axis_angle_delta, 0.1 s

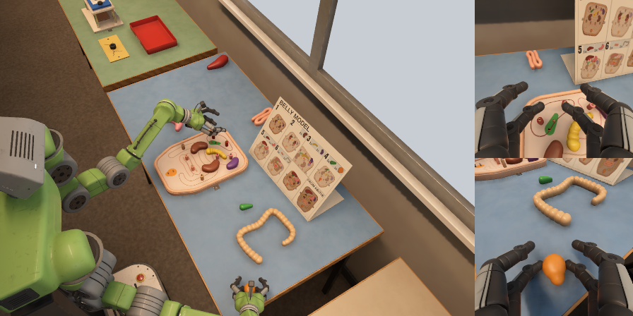R 496 -338 30, 42 64 -64, 84 -55 -1, 57, tips 18 -37 147, 18 36 147, -18 25 147, -18 -25 148. L 706 290 140, 79 -16 -59, -20 -98 -1, 82, tips 18 49 147, 18 -49 147, -18 -23 147, -18 22 147. Base. Camera 247 -694 1316, 30 53 -79, 87 -49 0

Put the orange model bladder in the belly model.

right position: 1.8 0.7 2.4; rotation: -0.01 -0.01 -1.00 2.3; gripper: 5.7; thumb: 0.0 0.1 0.0; index: 0.0 0.0 0.0; middle: 0.0 -1.5 -0.4; ring: 0.0 1.6 -0.4
left position: 0.0 0.0 0.0; gripper: 8.2; thumb: 0.0 0.0 0.0; index: 0.0 0.0 0.0; middle: 0.0 0.0 0.0; ring: 0.0 0.0 0.0
base: 0.0 0.0 0.0
